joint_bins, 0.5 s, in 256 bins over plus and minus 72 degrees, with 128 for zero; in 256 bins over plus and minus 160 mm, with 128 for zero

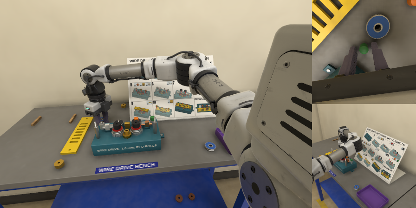R joints 2 98 -99 78 -80 83 15, 723 361 18, 1 0 -100, 87 -50 1, 30. Torso joints 605. Base. Camera 143 184 412, 88 -9 -47, -11 -99 -1

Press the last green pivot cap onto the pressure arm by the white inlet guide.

128 128 128 128 128 128 128 0 128 128 128 128
